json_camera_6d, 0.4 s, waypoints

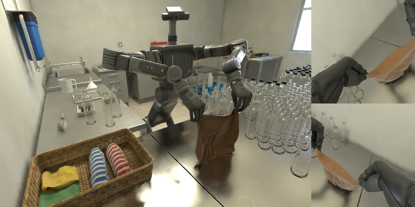R 196 64 750, 25 84 48, 50 31 -81, 0, tips 14 42 124, 22 51 126, 2 46 125, -13 47 121, -27 49 109. L 401 29 819, 4 93 38, -23 -36 90, 0, tips 15 -49 123, 24 -53 127, 4 -50 125, -12 -47 122, -28 -48 109. Base. Camera 604, -4 -92 -38
{"right": {"position": [0.196, 0.064, 0.750], "rotation": [0.831, -0.440, 0.340, 0.496, 0.311, -0.811], "gripper": 0.000, "thumb": [0.014, 0.042, 0.124], "index": [0.022, 0.051, 0.126], "middle": [0.002, 0.046, 0.125], "ring": [-0.013, 0.047, 0.121], "little": [-0.027, 0.049, 0.109]}, "left": {"position": [0.401, 0.029, 0.819], "rotation": [-0.971, 0.125, -0.202, -0.234, -0.357, 0.904], "gripper": 0.000, "thumb": [0.015, -0.049, 0.123], "index": [0.024, -0.053, 0.127], "middle": [0.004, -0.050, 0.125], "ring": [-0.012, -0.047, 0.122], "little": [-0.028, -0.048, 0.109]}, "base": [0.000, 0.000, 0.000]}

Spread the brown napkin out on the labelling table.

{"right": {"position": [0.182, 0.086, 0.803], "rotation": [0.831, -0.440, 0.340, 0.496, 0.310, -0.811], "gripper": 0.000, "thumb": [0.019, 0.073, 0.109], "index": [0.019, 0.031, 0.117], "middle": [0.005, 0.039, 0.121], "ring": [-0.013, 0.047, 0.122], "little": [-0.027, 0.049, 0.109]}, "left": {"position": [0.387, 0.051, 0.874], "rotation": [-0.971, 0.126, -0.201, -0.234, -0.360, 0.903], "gripper": 0.000, "thumb": [0.019, -0.076, 0.109], "index": [0.019, -0.033, 0.117], "middle": [0.005, -0.041, 0.121], "ring": [-0.012, -0.047, 0.122], "little": [-0.028, -0.049, 0.109]}, "base": [0.000, 0.000, 0.000]}
